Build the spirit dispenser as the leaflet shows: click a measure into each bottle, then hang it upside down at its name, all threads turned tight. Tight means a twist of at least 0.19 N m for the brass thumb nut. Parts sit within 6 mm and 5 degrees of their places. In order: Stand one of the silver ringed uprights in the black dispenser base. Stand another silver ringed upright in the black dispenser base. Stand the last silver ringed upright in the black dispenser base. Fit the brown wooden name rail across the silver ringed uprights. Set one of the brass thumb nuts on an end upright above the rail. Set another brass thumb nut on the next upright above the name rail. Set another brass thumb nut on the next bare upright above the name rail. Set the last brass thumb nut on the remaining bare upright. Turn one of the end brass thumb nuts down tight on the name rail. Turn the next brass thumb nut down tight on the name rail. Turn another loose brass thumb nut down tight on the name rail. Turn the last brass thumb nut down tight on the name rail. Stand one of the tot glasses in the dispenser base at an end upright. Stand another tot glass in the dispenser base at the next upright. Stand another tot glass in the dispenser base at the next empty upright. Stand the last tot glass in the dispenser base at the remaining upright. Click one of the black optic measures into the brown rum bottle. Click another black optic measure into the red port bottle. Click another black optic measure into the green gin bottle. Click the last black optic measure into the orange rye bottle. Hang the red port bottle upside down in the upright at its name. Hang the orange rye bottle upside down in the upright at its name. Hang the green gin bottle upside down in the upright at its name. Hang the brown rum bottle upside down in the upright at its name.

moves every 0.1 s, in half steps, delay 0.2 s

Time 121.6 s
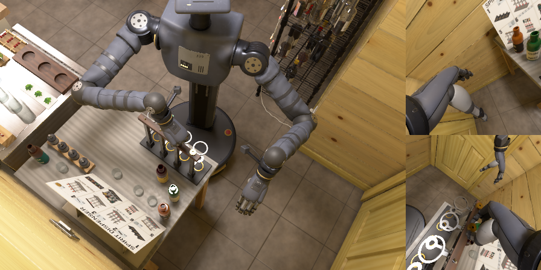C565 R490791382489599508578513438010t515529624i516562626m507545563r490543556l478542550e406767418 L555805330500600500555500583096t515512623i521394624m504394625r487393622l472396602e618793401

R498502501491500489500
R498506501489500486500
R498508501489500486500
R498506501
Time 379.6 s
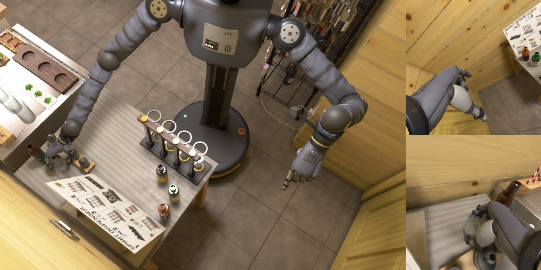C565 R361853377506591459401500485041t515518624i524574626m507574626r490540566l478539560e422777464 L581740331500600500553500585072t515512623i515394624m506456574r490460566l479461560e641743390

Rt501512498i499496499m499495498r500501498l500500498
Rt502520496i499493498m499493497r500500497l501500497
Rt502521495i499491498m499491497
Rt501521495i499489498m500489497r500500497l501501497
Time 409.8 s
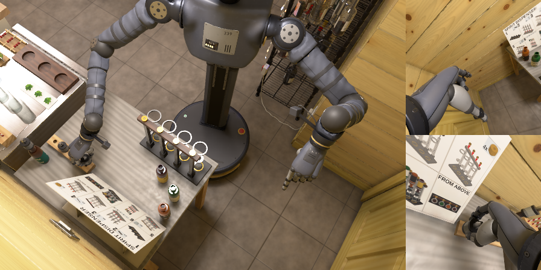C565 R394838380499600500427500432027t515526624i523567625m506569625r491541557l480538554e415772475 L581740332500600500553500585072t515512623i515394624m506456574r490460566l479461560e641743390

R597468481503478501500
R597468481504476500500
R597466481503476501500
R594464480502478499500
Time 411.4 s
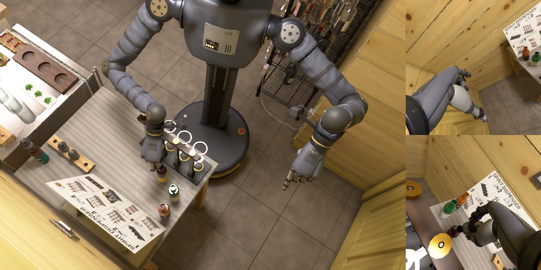C565 R472810366499600498485498401027t515526624i523567625m506569625r491541557l480538554e427778454 L581740331500600500553500585072t515512623i515394624m506456574r490460566l479461560e641743390

hold
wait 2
R502506499502500499500
R503514498503500501500
R502516499503500501500
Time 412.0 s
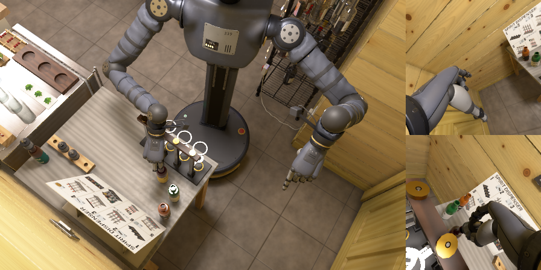C565 R473810366499600498486498401027t515526624i523567625m506569625r491541557l480538554e427779454 L581740331500600500553500585072t515512623i515394624m506456574r490460566l479461560e641743390

R500514500
R501514502
R501512502
R500508500
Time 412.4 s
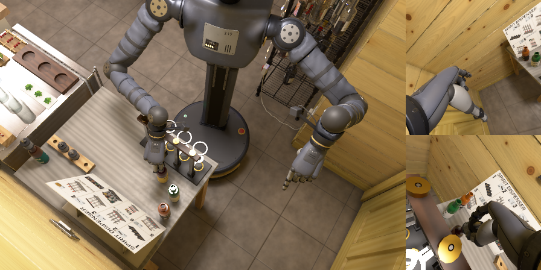C565 R473813366499600500486500401027t515526624i523567625m506569625r491541557l480538554e428780454 L581740331500600500553500585072t515512623i515394624m506456574r490460566l479461560e641743390

hold
hold
hold
R500512500e497498499
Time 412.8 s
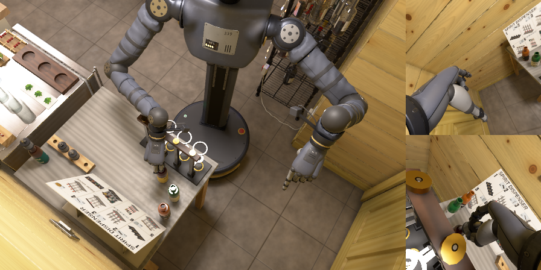C565 R473816366499600500486500401027t515526624i523567625m506569625r491541557l480538554e429780454 L581740331500600500553500585072t515512623i515394624m506456574r490460566l479461560e641743390

R500526500
R498528501
R499536503
R498536501
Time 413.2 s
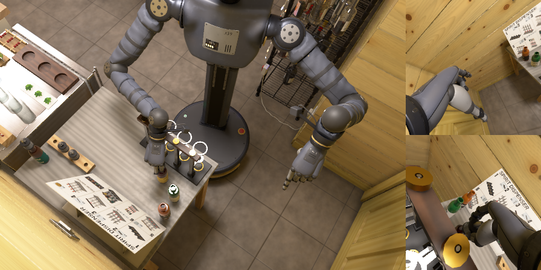C565 R474817366499600499486499401027t514526624i523567625m506569625r491541557l480538554e428780454 L581740332500600500553500585072t515512623i515394624m506456574r490460566l479461560e641743390

R497534502
hold
hold
R498524504t504533488i498483494m500484494l500500501
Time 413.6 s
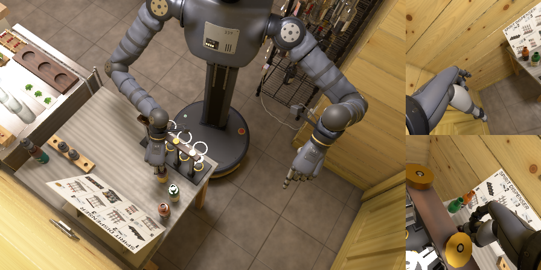C565 R474818366499600498486498401027t514525624i523566625m506568624r491541557l480538554e429780455 L581740332500600500553500585072t515512623i515394624m506456574r490460566l479461560e641743390

R498516504t501512498i499494499m500494499l500500501
R499506503t500499500i500501500m500501500l501500500
R499500503t500498500i500502500m500502500l501500500
R499500503t500497500i500503500m500503500
R499498503t500496500i500504500m500503500
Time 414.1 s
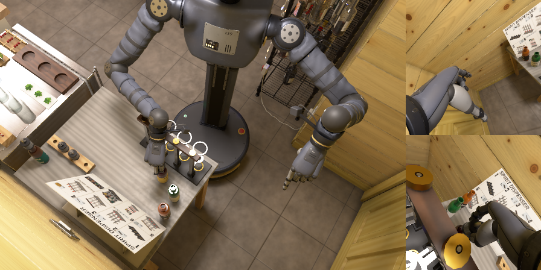C565 R474817366499600499486499401029t514524624i523567625m506569625r491541557l479538554e429780454 L581740331500600500553500585072t515512623i515394624m506456574r490460566l479461560e641743390

Rt500489499i500512500m500511500r500500503l500500503
Rt501492500i501510500m500509500
Rt501496500i501506500m500506500r499501505
Ri501500500m500499500r499500505l500501503
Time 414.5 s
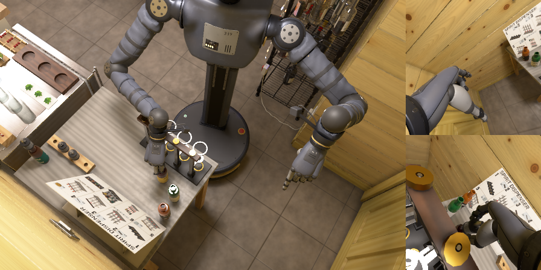C565 R474817366499600500486500401040t514519624i523573625m506575625r491541558l480538554e428780454 L581740331500600500553500585072t515512623i515394624m506456574r490460566l479461560e641743390

hold
Rr500499503l500501502
Rr500500502
R500490500
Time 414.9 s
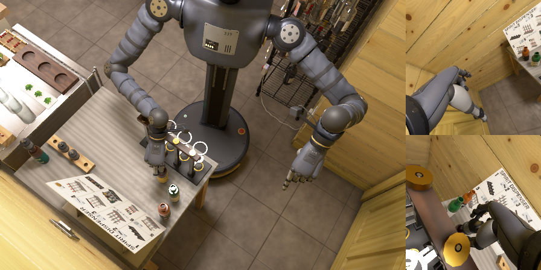C565 R473817366499600500486500401050t515514624i524579625m506579625r490541564l479538558e428780454 L581740331500600500553500585072t515512623i515394624m506456574r490460566l479461560e641743390

R500476500r500500501
R500458500
R498444501
R486444504
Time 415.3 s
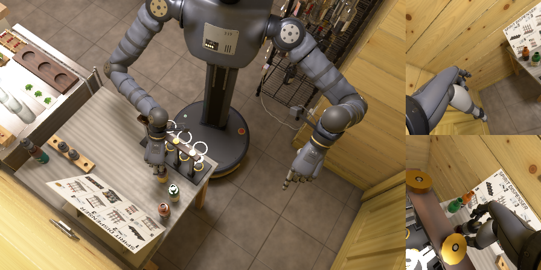C565 R473815366499600500486499401049t515514624i524579625m506579625r490540566l479539559e428780454 L581740331500600500553500585072t515512623i515394624m506456574r490460566l479461560e641743390

R469452508503502501500
R443478515504504500500
R420502520505504497500e456472542
R410522522505504497500e453472553
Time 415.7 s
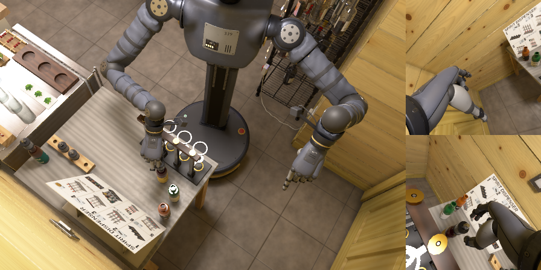C565 R470803367498600500485500401049t515514624i524578625m506579625r490540566l479539559e425776452 L581740331500600500553500585072t515512623i515394624m506456574r490460566l479461560e641743390

R405532522504504500500e460474556
R406536524504504500500e465474558
R408534523504504500500
R405534522504504500500
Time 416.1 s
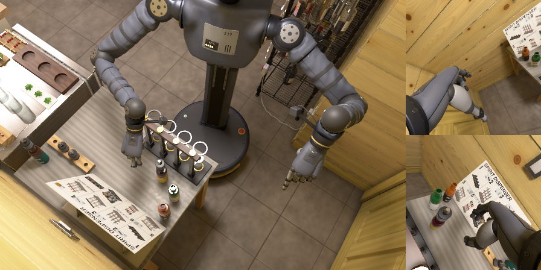C565 R451807372500600504482504402049t515514624i524578625m506579625r490540566l479539559e416770463 L581740331500600500553500585072t515512623i515394624m506456574r490460566l479461560e641743390

R405534522502504499500
R406532524500504500500
R405530525500504500500
R404528523500504500500
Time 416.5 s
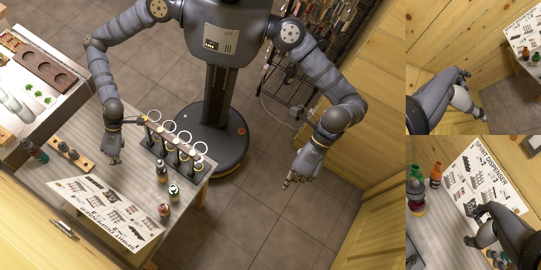C565 R430814377501600507480507402049t515514624i524578625m506579625r490540566l479539559e410764474 L581740331500600500553500585072t515512623i515394624m506456574r490460566l479461560e641743390

R404526523498506501500
R404526523497506502500
R405526525496506500500
R404522523496506500500
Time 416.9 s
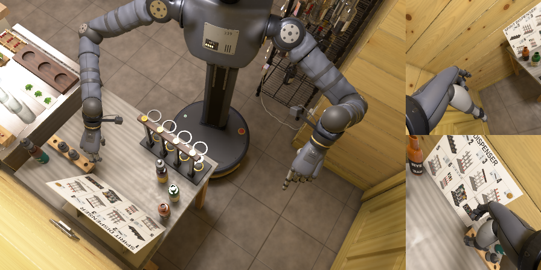C565 R409821382501600506476507403049t515514624i524578625m506579625r490540566l479539559e406759482 L581740331500600500553500585072t515512623i515394624m506456574r490460566l479461560e641743390

R404522523494506502500
R411528524494506502500
R420532520495506503500
R445528514497504502500
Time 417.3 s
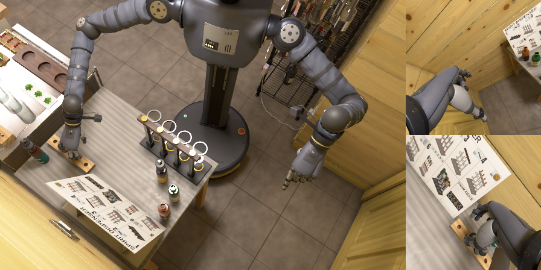C565 R387826387501600503472503404049t515514624i524578625m506579625r490540566l479539559e405756485 L581740331500600500553500585072t515512623i515394624m506456574r490460566l479461560e641743390

R469522508498504501500
R488512503
hold
hold
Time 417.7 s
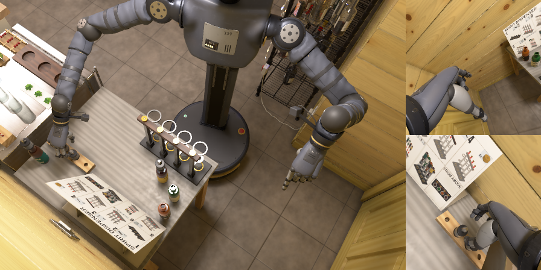C565 R374832390500600500468500405049t515514624i524578625m506579625r490540566l479539559e405757484 L581740331500600500553500585072t515512623i515394624m506456574r490460566l479461560e641743390

R500500500
hold
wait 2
R500510500
R500526500
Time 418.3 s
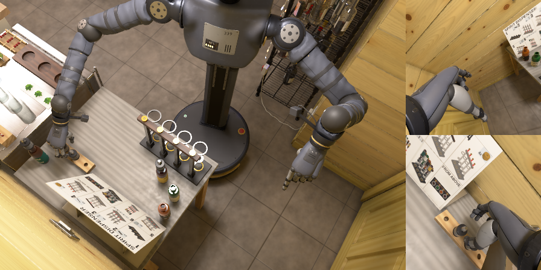C565 R374833390500600500468500405049t515514624i524578625m506579625r490540566l479539559e405757484 L581740331500600500553500585072t515512623i515394624m506456574r490460566l479461560e641743390

R500546500
R500560500
R500560500
R500552500
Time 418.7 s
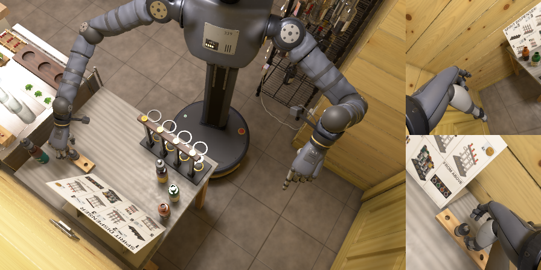C565 R374838390500600500468500405049t515514624i524578625m506579625r490540566l479539559e407761482 L581740331500600500553500585072t515512623i515394624m506456574r490460566l479461560e641743390

R500534500
R501518502
R500508500
hold
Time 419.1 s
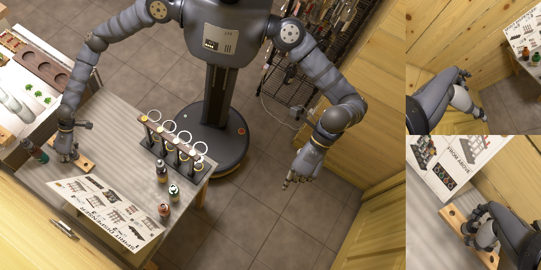C565 R374850390500600500468500405049t515514624i524578625m506579625r490540566l479539559e411767478 L581740331500600500553500585072t515512623i515394624m506456574r490460566l479461560e641743390

R500500500
hold
hold
Rt500504500i500496500m500496500
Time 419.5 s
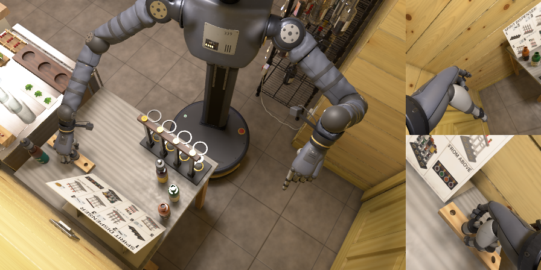C565 R374851390500600500468500405049t515514624i524578625m506579625r490540566l479539559e411767478 L581740331500600500553500585072t515512623i515394624m506456574r490460566l479461560e641743390

Rt500505500i500495500
Rt500505500m500496500
Rt500504500i500496500m500496500
Rt500504500i500496500m500496500
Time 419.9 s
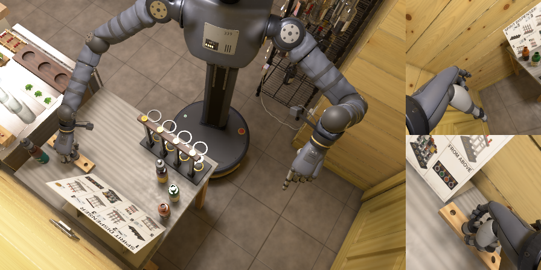C565 R374851390500600500468500405042t515518624i524575625m506575625r490540566l479539559e411767478 L581740331500600500553500585072t515512623i515394624m506456574r490460566l479461560e641743390

Rt500504500i500496500m500496500
Rt500504500i500496500m500496500
Rt500504500i500496500m501496500
Rt500499500i500496500m501501500
